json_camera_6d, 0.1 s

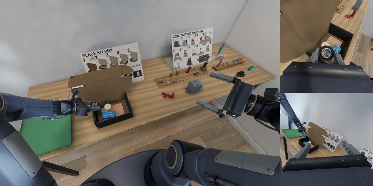R 248 -16 452, -80 -39 46, 51 -85 16, 110. L -265 74 721, 53 3 85, 73 50 -47, 47. Base. Camera 747, 0 -62 -78
{"right": {"position": [0.248, -0.016, 0.452], "rotation": [-0.330, -0.361, -0.872, 0.508, -0.846, 0.159], "gripper": 0.110}, "left": {"position": [-0.265, 0.074, 0.721], "rotation": [0.434, -0.867, -0.245, 0.726, 0.497, -0.474], "gripper": 0.047}, "base": [0.000, 0.000, 0.000]}

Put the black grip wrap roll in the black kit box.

{"right": {"position": [0.248, -0.016, 0.452], "rotation": [-0.329, -0.361, -0.873, 0.508, -0.847, 0.158], "gripper": 0.110}, "left": {"position": [-0.213, 0.056, 0.736], "rotation": [0.431, -0.872, -0.232, 0.744, 0.489, -0.455], "gripper": 0.037}, "base": [0.000, 0.000, -0.001]}
